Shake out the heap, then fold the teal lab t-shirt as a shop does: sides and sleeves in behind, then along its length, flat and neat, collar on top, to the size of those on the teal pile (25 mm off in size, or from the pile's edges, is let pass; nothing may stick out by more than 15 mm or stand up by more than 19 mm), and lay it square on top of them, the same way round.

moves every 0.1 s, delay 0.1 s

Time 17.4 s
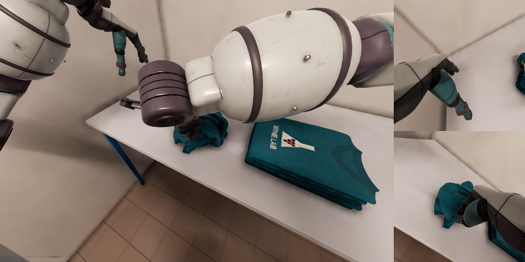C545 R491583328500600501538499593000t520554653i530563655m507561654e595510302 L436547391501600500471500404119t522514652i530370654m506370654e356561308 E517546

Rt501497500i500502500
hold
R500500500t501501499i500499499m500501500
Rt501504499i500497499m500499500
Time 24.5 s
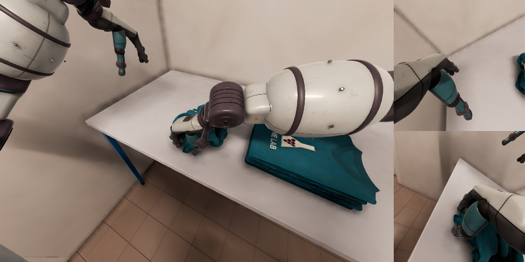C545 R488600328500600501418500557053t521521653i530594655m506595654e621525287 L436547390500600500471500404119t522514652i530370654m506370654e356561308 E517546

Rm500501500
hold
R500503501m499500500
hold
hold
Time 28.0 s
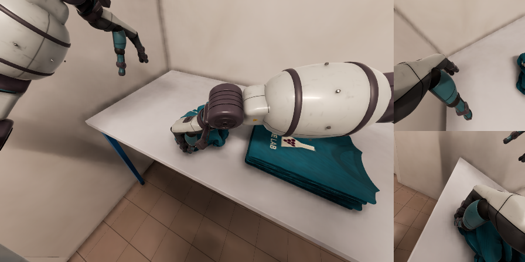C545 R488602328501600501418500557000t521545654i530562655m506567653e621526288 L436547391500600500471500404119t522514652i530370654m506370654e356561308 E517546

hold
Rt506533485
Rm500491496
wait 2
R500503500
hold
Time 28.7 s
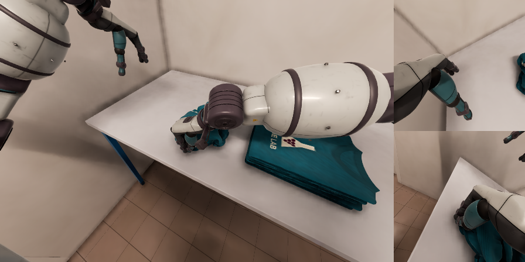C545 R488602328501600501418500557000t519550653i530559654m505565653e621526288 L436547391500600500471500404119t522514652i530370654m506370654e356561308 E517546

R501504500
hold
R500503500
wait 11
R500497500
R501493500
R500486500
R500479500
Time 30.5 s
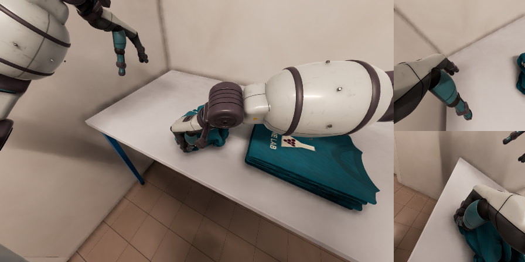C545 R488600328501600501418500557000t519550653i530559654m505565653e621525287 L436547390500600500471500404119t522514652i530370654m506370654e356561308 E517546

R500470500
R500466500e501476495
R500468500
R500475500
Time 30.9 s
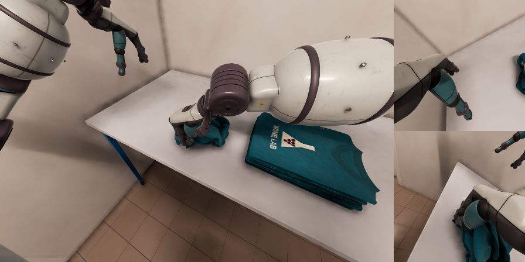C545 R488589327501600501418500557000t519550653i530559654m505565653e621518286 L436547390500600500471500404119t522514652i530370654m506370654e356561308 E517546

R500486500
hold
R500500500
hold
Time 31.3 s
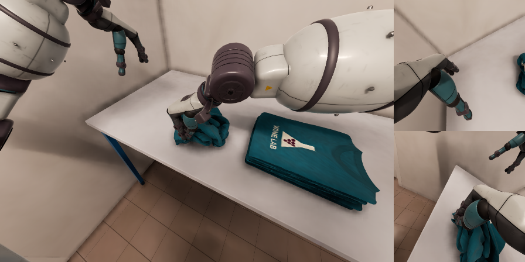C545 R488583327501600501418500557000t519550653i530559654m505565653e621514285 L436547390500600500471500404119t522514652i530370654m506370654e356561308 E517546

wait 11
R501492503500501501500
R502484507501502501500
R504473511502503502500
R505466513502504502500e504485492
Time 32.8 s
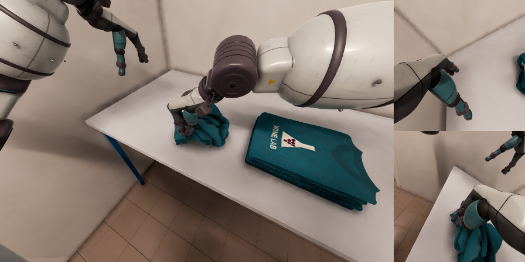C545 R489579329500600501419499559000t519550653i530559654m505565653e622513284 L436547390500600500471500404119t522514652i530370654m506370654e356561308 E517546

R506459515502505503500e503479490
R506456517503505503500
R506453518503505503500
R506454517503505503500
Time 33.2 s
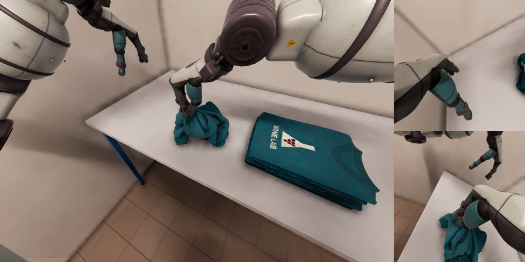C545 R491562336496600505423494564000t519550652i530559654m505565653e623506280 L436547390501600500471500404119t522514652i530370654m506370654e356561308 E517546

R506453518503505504500e501482491
R506454518503505504500e501482491
R506453518503505503500e500482492
R506454518503506503500e498484494
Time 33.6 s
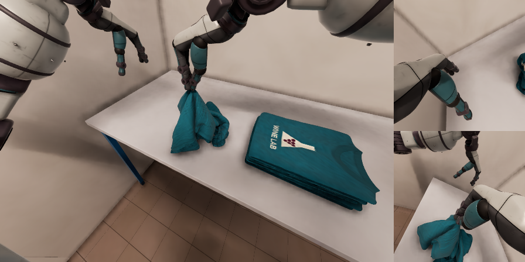C545 R493542343491599509429487569000t519551652i530559654m505565653e624499277 L436547390500600500471500404119t522514652i530370654m506370654e356561308 E517546

R506454518503506503500e498484494
R506454518503505503500e497485495
R506453516504505503500e497484494
R505453515505505504500e497485494
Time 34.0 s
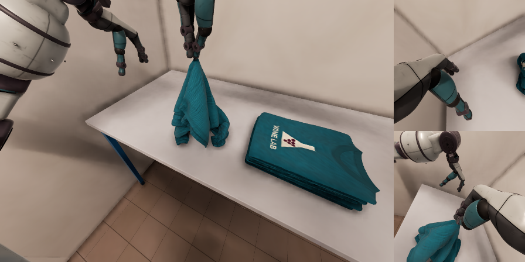C545 R496523351488598514435481574000t519551652i530559654m505565653e623493275 L436547390500600500471500404119t522514652i530370654m506370654e356561308 E517546

R503452513507505505500e498487494
R503453512508505505500e498497500
R503452512508506505500e497499502
R503453512508506504500
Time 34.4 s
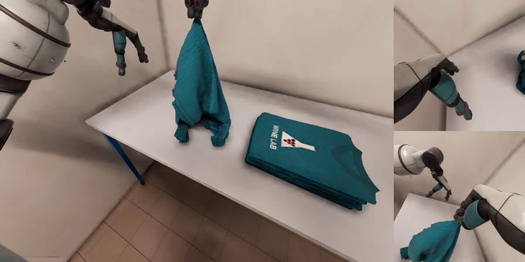C545 R497503357482595524442470576000t519551652i530559654m505565653e622488273 L436547390500600500471500404119t522514652i530370654m506370654e356561308 E517546

R502452512508506504500
R501451511508505505500e495493501
R502452511508505505500e494499506
R503453512508505505500
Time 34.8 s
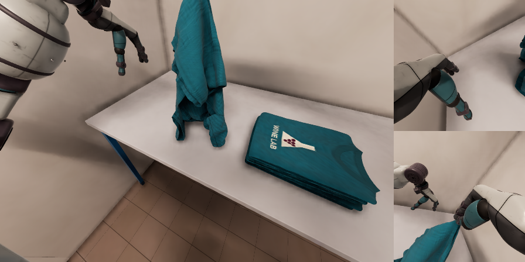C545 R498483362478591535450459576000t519551652i530559654m505565653e620485273 L436547390500600500471500404119t522514652i530370654m506370654e356561308 E517546

R502454513508506505500
R502452512509506505500e490493504
R502452511509505504500e489499509
R502454511508505504500
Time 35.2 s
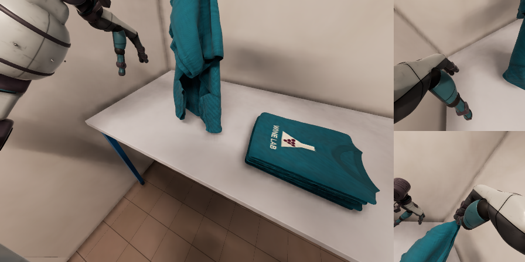C545 R499463367475585547459447575000t519551652i530559654m505565653e616483275 L436547390500600500471500404119t522514652i530370654m506370654e356561308 E517546

R502457511508505504500
R501461509507505504500
R501469507506504503500
R501478505504503502500e494499504
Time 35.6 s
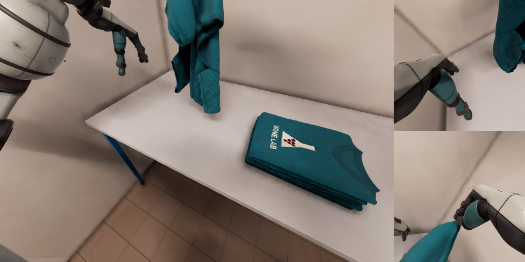C545 R499446372474579556468438572000t519551652i530559654m505565653e611479277 L436547390500600500471500404119t522514652i530370654m506370654e356561308 E517546

R501488503
R500497502501500501500
hold
R501500499
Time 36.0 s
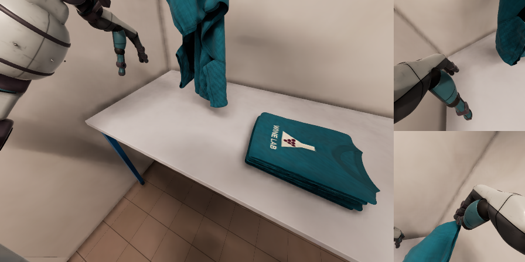C545 R499442373474577559470436570000t519551652i530559654m505565653e609479278 L436547390500600500471500404119t522514652i530370654m506370654e356561308 E517546

hold
hold
hold
hold
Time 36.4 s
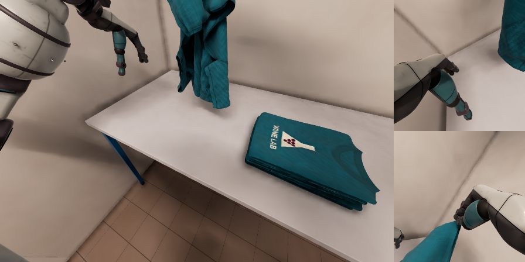C545 R499441373474576559470436570000t519551652i530559654m505565653e610479278 L436547390500600500471500404119t522514652i530370654m506370654e356561308 E517546

hold
hold
hold
hold
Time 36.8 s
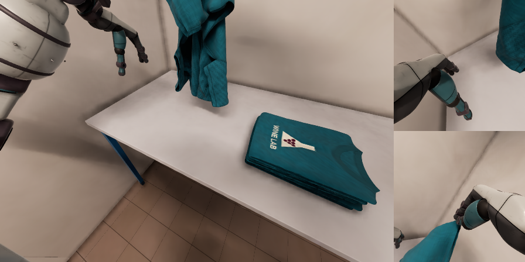C545 R499442373474576559470436570000t519551652i530559654m505565653e610479278 L436547390500600500471500404119t522514652i530370654m506370654e356561308 E517546

hold
hold
hold
R499497499 L500497500
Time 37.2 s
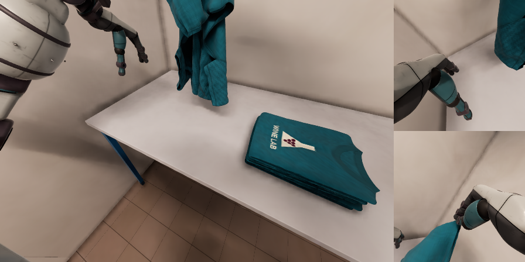C545 R499442373474576559470436570000t519551652i530559654m505565653e610479278 L436547390500600500471500404119t522514652i530370654m506370654e356561308 E517546

R499492499e498496501 L500493500e502497501
R499487498e498492501 L500488499e503493500
R500482498501500500500e498487500 L500483499e503488500
R500480498e497484499 L500480499e504485501
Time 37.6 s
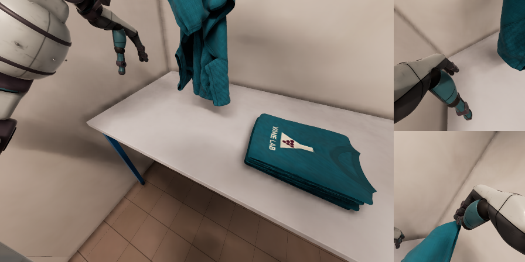C545 R499441374474576559470435570000t519551652i530559654m505565653e609480279 L436546391501600500471501404119t522514652i530370654m506370654e357563309 E517546

R500476499e496481499 L500476500e505483502
R500473500e494478499 L500472500501500500500e506481503
R500475500e495479499 L500475500e504481501
R500478499e497481499 L500479499e503482500
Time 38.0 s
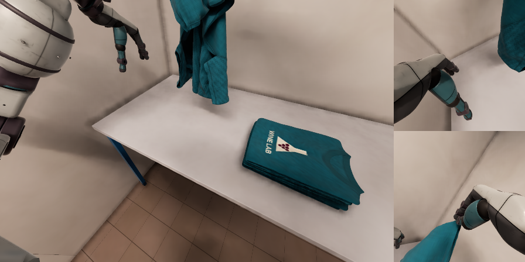C545 R500439375474576559470435570000t519551652i530559654m505565653e608481281 L437544393501600501471501404119t522514652i530370654m506370654e360564312 E517546

R500479499e498480498 L500480500e502481500
R500478499e497480498 L500478500e503481500
R500480500e498480498 L500479500e502481500
R500478499e498480498 L500478500e502480500
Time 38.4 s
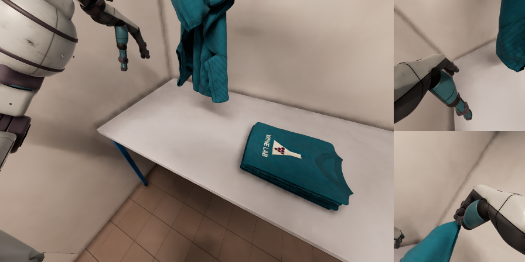C545 R500439377474576559470435570000t519551652i530559654m505565653e607482282 L437544395501600501471501404119t522514652i530370654m506370654e361565314 E517546

R500478499e498480498 L500479500e502480499
R500476499501501500500e497478498 L500477500e502479499
R500476500e497477497 L500476500e502478499
R500477499e498477496 L500477500e502478499
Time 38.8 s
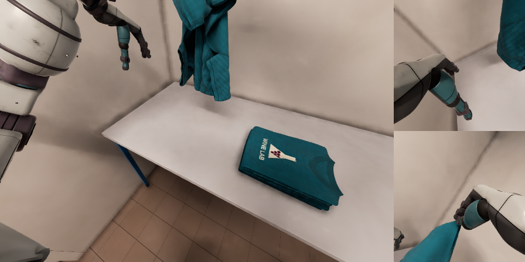C545 R501439379474576560470435570000t519551652i530559654m505565653e607483283 L438544397501600501471501404119t522514652i530370654m506370654e363566316 E517546

R500476499e498477496 L500477499e502479499
R500477499e498477496 L500477499e501479498
R500476499e497477496 L500476500e501477498
R500477498e498478496 L500477500e501478498
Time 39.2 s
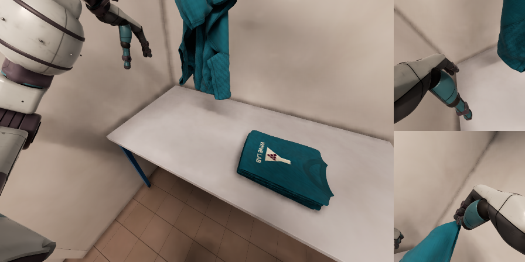C545 R502439381474576560470435570000t519551652i530559654m505565653e607483284 L439544399501600501471501404119t522514652i530370654m506370654e365566319 E517546

R499478498e498478495 L500478500e501479497
R499477499e498477495 L500478499501500500500e501479497
R500477499501500499500e498477494 L500478499e501478496
R500478499e498477494 L500478499e501477495
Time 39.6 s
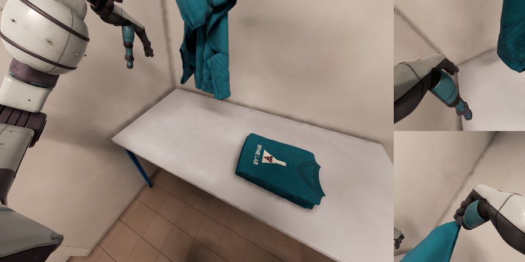C545 R503439384474576560470435569000t519551652i530559654m505565653e607483286 L440545403501600502471502404119t522514652i530370654m506370654e366567321 E517546

R500477498e498475493 L500477500e501475495
R500476499e497474492 L500476500e501474495
R500478499e497476491 L500477499e502476494
R500478500e496476491 L500478499e503476494
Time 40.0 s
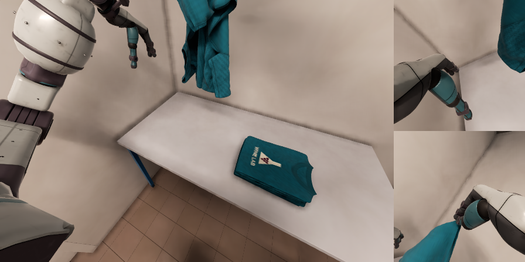C545 R504441389475575561470434569000t519551652i530559654m505565653e608485288 L441547408501600502471502404119t522514652i530370654m506370654e368569325 E517546

R500477500e495475489 L500477500e503475493
R501480501e494477489 L500481500e503477492
R501486502499500500500e495481489 L500486500e503480490
R501492504e495486490 L500492501499500500500e503484490
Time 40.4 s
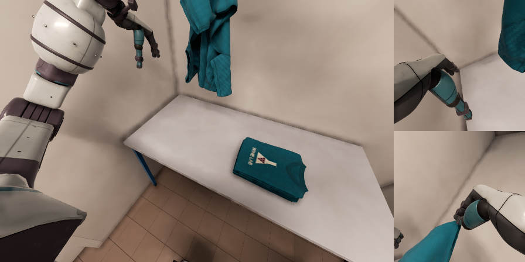C545 R507444397475575561469434569000t519551652i530559654m505565653e608486292 L444550416501600502471502404119t522514652i530370654m506370654e372570330 E517546

R502497506499500501500e496493494 L500498502e504490494
R502504507e498499499 L501504502
R502506506e500503502 L501505502499500500500
R500499502500500500500 L501499502500500500500
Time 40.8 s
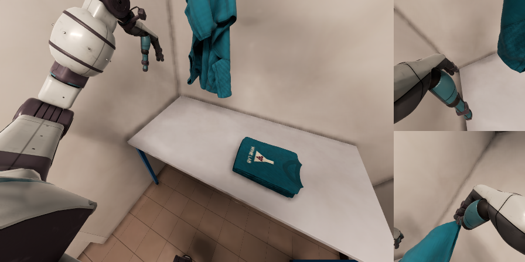C545 R510451406474576559470435570000t519551652i530559654m505565653e608489296 L446556423501600500471500404119t522514652i530370654m506370654e375572333 E517546

hold
R499495495
L499497497
hold
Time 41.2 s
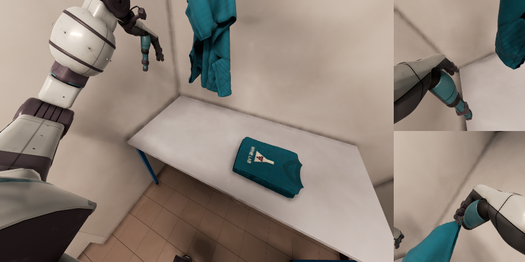C545 R509450406474576559470436570000t519551652i530559654m505565653e608489296 L446555423501600500471500404119t522514652i530370654m506370654e376572333 E517546

hold
hold
hold
hold
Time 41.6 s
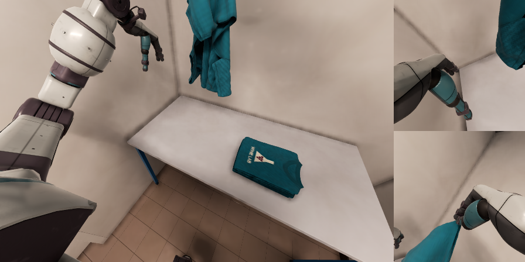C545 R510450406474576559470436570000t519551652i530559654m505565653e608489296 L446555423501600500471500404119t522514652i530370654m506370654e375572333 E517546

hold
E500493
E500471
E500439
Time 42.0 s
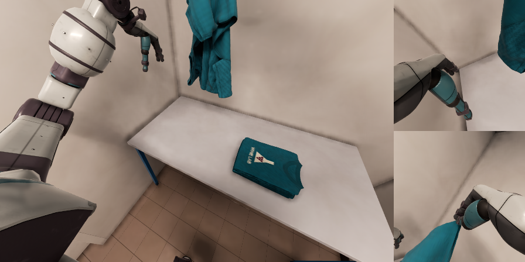C545 R509450405474576559470435570000t519551652i530559654m505565653e608489296 L446555422501600500471500404119t522514652i530370654m506370654e376572333 E517545

E500410
E500395
E500402
E500430
